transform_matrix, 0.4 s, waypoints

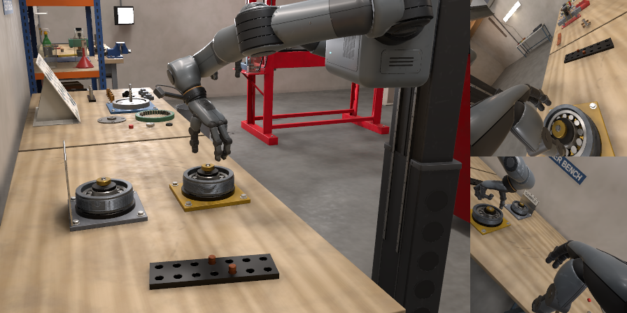R 356 -468 267, 0 0 -100, 95 33 0, 71, tips 17 3 124, 28 90 125, 6 90 125, -13 40 67. L 461 -42 126, 0 0 -100, 65 -76 0, 76, tips 17 -1 124, 28 -93 125, 6 -93 125, -13 -40 67. Camera 574 1158 492, -15 -94 -30, -99 15 0
right matrix: -0.327 0.945 0.001 0.356 0.945 0.327 -0.004 -0.468 -0.005 0.000 -1.000 0.267; gripper: 0.071; thumb: 0.017 0.003 0.124; index: 0.028 0.090 0.125; middle: 0.006 0.090 0.125; ring: -0.013 0.040 0.067
left matrix: 0.759 0.651 -0.001 0.461 0.651 -0.759 0.001 -0.042 0.000 -0.001 -1.000 0.126; gripper: 0.076; thumb: 0.017 -0.001 0.124; index: 0.028 -0.093 0.125; middle: 0.006 -0.093 0.125; ring: -0.013 -0.040 0.067

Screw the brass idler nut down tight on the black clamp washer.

right matrix: -0.327 0.945 0.000 0.357 0.945 0.327 -0.006 -0.467 -0.006 -0.002 -1.000 0.267; index: 0.028 0.090 0.124; ring: -0.013 0.040 0.066
left matrix: 0.571 0.821 -0.006 0.452 0.821 -0.571 0.001 -0.041 -0.003 -0.005 -1.000 0.206; gripper: 0.096; thumb: 0.017 0.013 0.122; index: 0.029 -0.106 0.124; middle: 0.006 -0.107 0.125; ring: -0.013 -0.041 0.066
